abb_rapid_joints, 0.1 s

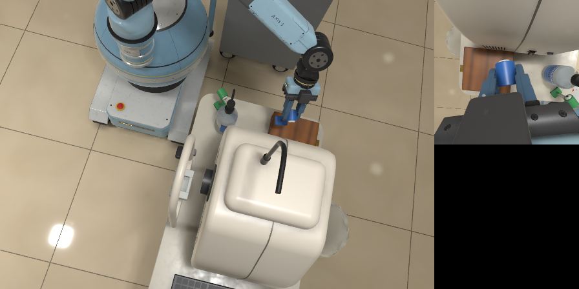R joints -56 26 21 98 -43 57 82, 460 617 248, 45 2 -89, 26 -96 10, 29. Camera 997 399 1355, -32 2 -95, -23 97 9
MoveAbsJ [-56.1,26.0,21.1,97.8,-42.5,56.6,82.1], vmax, fine, tool0;
g_MoveTo 28.9;

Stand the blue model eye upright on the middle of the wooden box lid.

MoveAbsJ [-63.3,30.3,16.3,97.0,-50.8,54.8,98.0], vmax, fine, tool0;
g_MoveTo 0.7;
